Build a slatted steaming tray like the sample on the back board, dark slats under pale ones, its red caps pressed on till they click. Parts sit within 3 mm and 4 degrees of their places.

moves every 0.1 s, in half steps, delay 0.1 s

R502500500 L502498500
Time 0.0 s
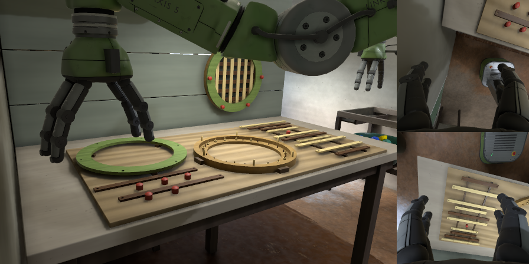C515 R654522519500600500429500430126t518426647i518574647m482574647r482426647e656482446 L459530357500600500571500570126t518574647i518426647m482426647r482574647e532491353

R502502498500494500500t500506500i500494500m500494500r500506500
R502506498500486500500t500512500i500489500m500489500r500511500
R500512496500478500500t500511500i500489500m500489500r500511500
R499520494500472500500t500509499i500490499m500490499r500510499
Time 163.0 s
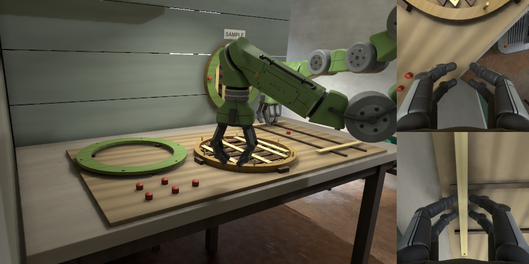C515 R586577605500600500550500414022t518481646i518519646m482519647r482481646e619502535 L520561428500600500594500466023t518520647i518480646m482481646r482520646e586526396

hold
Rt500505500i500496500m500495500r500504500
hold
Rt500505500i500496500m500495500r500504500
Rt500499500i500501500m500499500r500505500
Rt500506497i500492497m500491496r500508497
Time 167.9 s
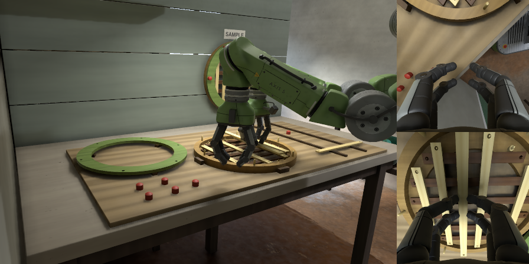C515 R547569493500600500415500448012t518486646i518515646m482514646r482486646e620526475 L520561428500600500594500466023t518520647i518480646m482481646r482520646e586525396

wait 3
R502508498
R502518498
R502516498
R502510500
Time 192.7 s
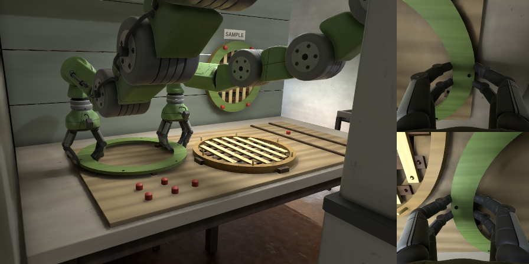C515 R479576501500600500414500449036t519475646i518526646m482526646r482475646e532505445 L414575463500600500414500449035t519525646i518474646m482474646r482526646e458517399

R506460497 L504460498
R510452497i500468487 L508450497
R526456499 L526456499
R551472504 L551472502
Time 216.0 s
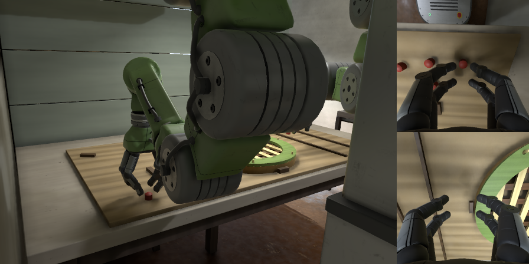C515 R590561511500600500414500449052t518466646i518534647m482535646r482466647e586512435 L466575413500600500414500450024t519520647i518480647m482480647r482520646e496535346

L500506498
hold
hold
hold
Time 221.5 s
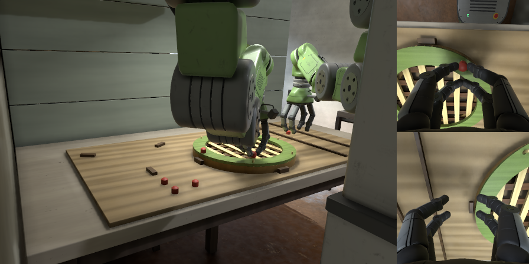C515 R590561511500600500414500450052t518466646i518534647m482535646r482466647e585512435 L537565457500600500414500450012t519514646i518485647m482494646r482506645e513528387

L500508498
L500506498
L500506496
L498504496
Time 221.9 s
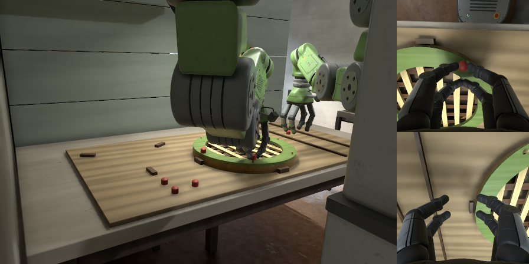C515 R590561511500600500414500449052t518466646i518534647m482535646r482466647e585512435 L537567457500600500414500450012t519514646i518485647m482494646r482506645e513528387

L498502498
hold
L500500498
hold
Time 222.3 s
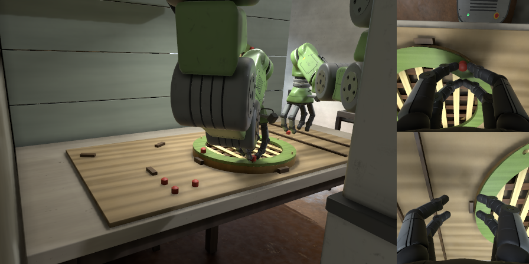C515 R590561511500600500414500449052t518466646i518534647m482535646r482466647e585512435 L537568457500600500414500449012t519514646i518485647m482494646r482506645e513529387

hold
hold
hold
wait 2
L500502496t500496499i500507498m500506498r500495498
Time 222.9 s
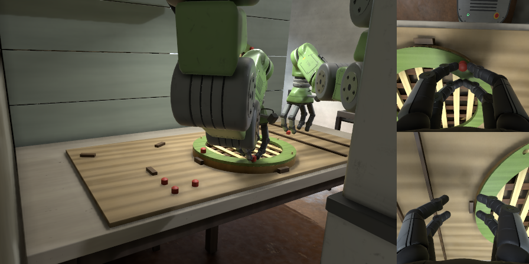C515 R590561511500600500414500449052t518466646i518534647m482535646r482466647e585512435 L537568457500600500414500450012t519514646i518485647m482494646r482506645e513529387

L500504496t500501500i500501500m500501500r500499500
Li500499500m500499500r500501500
L498496498t500501500i500498500m500498500r500502500
L498486498t500502499i500498499m500498499r500502499
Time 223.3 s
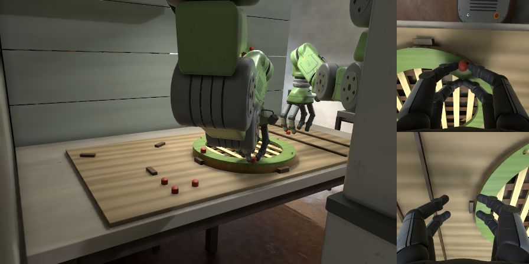C515 R590561511500600500414500449052t518466646i518534647m482535646r482466647e585512435 L537568456500600500414500450015t519516647i518484647m482493646r482507646e513529386

L498478496t500503500i500498500m500497500r500503500
L493476495t500506500i500495499m500489500r500510500
L487482491t500503501i500497500m500489501r500510501
L480490488t500501500i500499500r500508501
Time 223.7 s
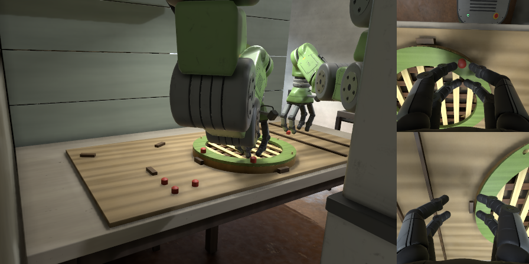C515 R590561511500600500414500449052t518466646i518534647m482535646r482466647e585512435 L536565456500600500414500450021t519519646i518481647m482489646r482511646e513527387

L478500486r500505501
L485508490m500498500
L493516495
L500520498
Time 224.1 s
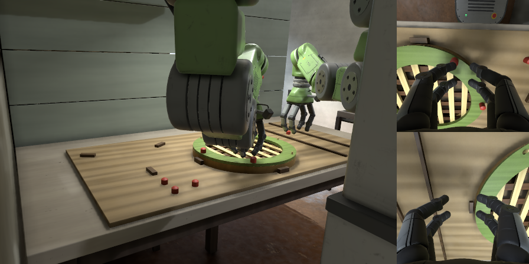C515 R590561511500600500414500449052t518466646i518534647m482535646r482466647e585512435 L532565454500600501414500450024t519520646i518480647m482481647r482519647e511528384

L502526498
L500532496i500497501
L497538494i500495503
L495536493i500493505
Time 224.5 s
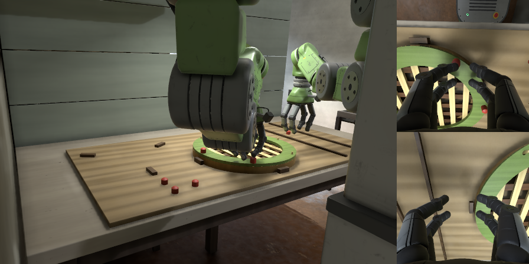C515 R590561511500600500414500450052t518466646i518534647m482535646r482466647e586512435 L534567455501600501414502450019t519520646i518485643m482480646r482520647e511530385

Li500491508
Li500488509
Li500486510
Li500484511
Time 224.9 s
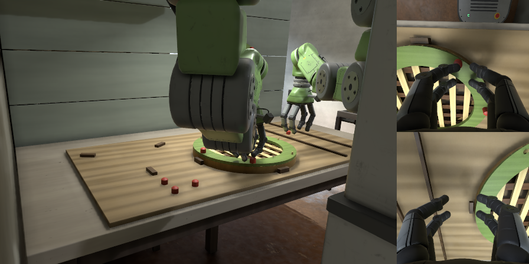C515 R590561511500600500414500449052t518466646i518534647m482535646r482466647e585512435 L534567455502600501414503449016t519520646i518488640m482480646r482520647e511530385

Rt500502500i500497500m500497500r500503500 Li500482511
Rt500508500i500492500m500492500r500508500 L491516491i500479512
R496498498t500511500i500488500m500488500r500512500 L489498491
R485498492t500511500i500489500m500488500r500511500 L491476493i500479509
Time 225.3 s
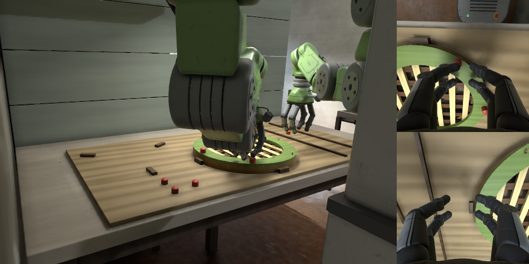C515 R590561511500600500414500449042t518471646i518530647m482530646r482471647e585512436 L533566455502600501414502449017t519520646i518486645m482480646r482520647e511530385

R469498479t500503499i500495499m500495499r500505499 L493454495i500480506
R445498462t500510497i500484495m500485495r500516495 L487446493i500491501
R423496447t500500501i500499500m500499500r500501500 L470458485i500508496
R410498438t500507499i500490498m500491498r500510498 L445476478i500512495
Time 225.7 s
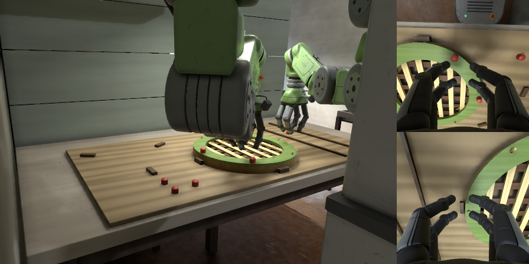C515 R581561506500600500414500449018t518482645i518516644m482517644r482484644e583514431 L530558454500600500414500450036t519520646i518468652m482480646r482520647e511524385

R406498437t500498501i500505502m500504502r500495502 L426490474i500510496
R406500439t500498501m500503502 L416500472
R408502440 L414502472i500502499
R408502440r500497501 L414500472
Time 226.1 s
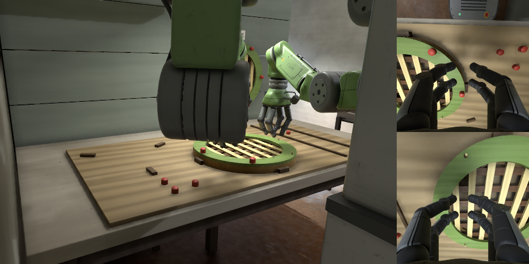C515 R562561493501600500414501450022t518481646i518518646m482519646r482482646e578517421 L515556449500600501414501450024t519520646i518479647m482480646r482520647e504522378

R408500440 L414498470
R408500438 L413498466
R408500438e483502476 L413500466
R408500438 L415500466
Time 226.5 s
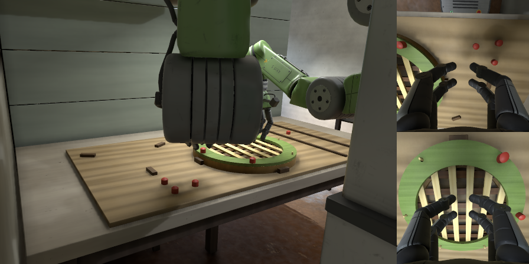C515 R542561480501600500414501450024t518480647i518520646m482519647r482480647e574519413 L497556442501600501414501450024t519520646i518480647m482480646r482520647e498522371

R408500438 L415500466
R408502438 L415502464
R408500440 L415500466
R408500440 L417498463
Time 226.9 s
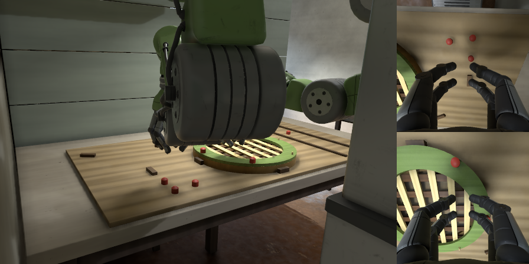C515 R523561467501600500414501450024t518480647i518520646m482519647r482480647e569520409 L478556435501600501414501450024t519520646i518480647m482480646r482520647e494521365

R408500440 L419498461
R408500440 L419500459
R408500440 L419500459
R408500440 L419498459
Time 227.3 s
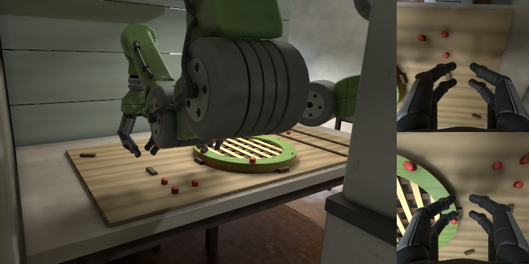C515 R503561454501600500414501450024t518480647i518520646m482519647r482480647e562521409 L461556427501600501414501450024t519520646i518480647m482480646r482520647e490520361

R410498440 L420500457
R410498440 L424500453
R413500442e445492496 L426500450
R428502452 L430498452
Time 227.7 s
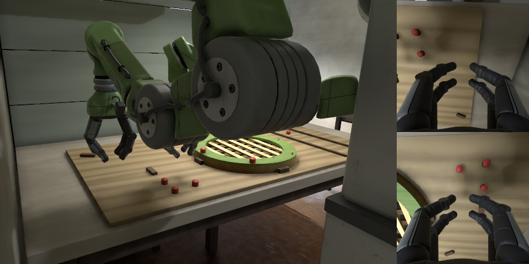C515 R483562441501600500414501450024t518480647i518520646m482519647r482480647e551521408 L444556417500600501414501450024t519520646i518480647m482480646r482520647e486519358

R447508464 L438498455
R472524481 L458498465
R491536493 L475498479
R502538500 L491498491
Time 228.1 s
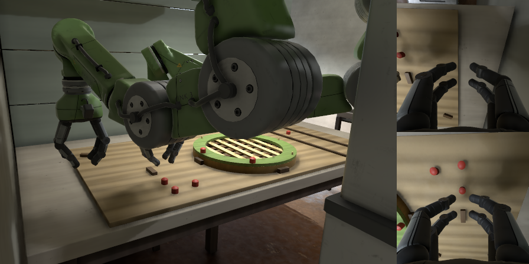C515 R473565435501600500414501450024t518480647i518520646m482520647r482480647e543521407 L432556409500600501414501450024t519520646i518480647m482480646r482520647e483518357

R504530500 L500498496
R502516500
R502506500
hold
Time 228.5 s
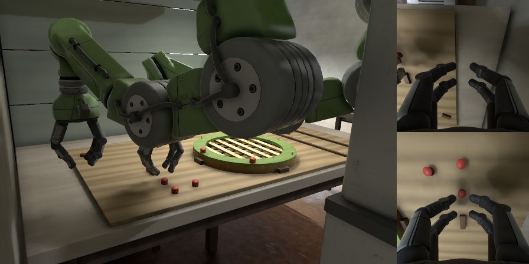C515 R473571435500600500414500449024t518480647i518520646m482520647r482480647e543525407 L431556408500600501414500450024t519520646i518480647m482480646r482520647e483518356

hold
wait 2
R504498502 L506498501
R506500501
hold
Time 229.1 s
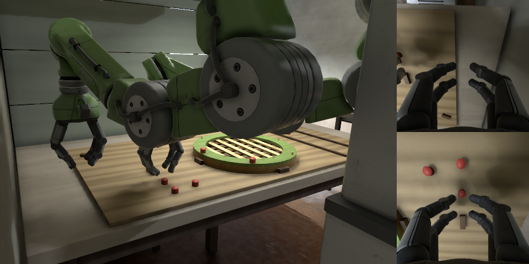C515 R473571435500600500414500449024t518480647i518520646m482520647r482480647e543525407 L431556408500600501414500450024t519520646i518480647m482480646r482520647e483518356

L502498500
hold
hold
R502498500
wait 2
R502510498
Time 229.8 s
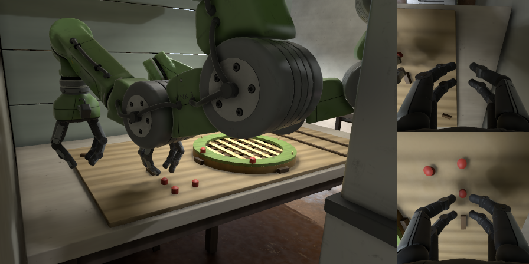C515 R474571435500600500414500449024t518480647i518520646m482520647r482480647e544525407 L431556408500600501414500450024t519520646i518480647m482480646r482520647e483518356

R502524498
R502526500
R502520500
R504510500e500516500
